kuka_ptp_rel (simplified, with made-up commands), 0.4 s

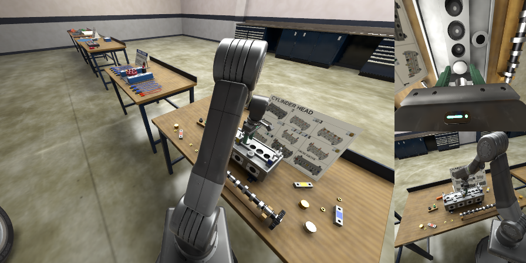R joints 28 37 84 0 59 -66, 475 -296 152, 0 0 -100, -62 79 0, 46. Torso joints 453. Base. Camera -83 -3 703, 75 -1 -66, -2 -100 0

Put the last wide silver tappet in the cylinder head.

PTP_REL {A1 6.76, A2 -7.04, A3 2.23, A4 0.04, A5 4.85, A6 -8.81}
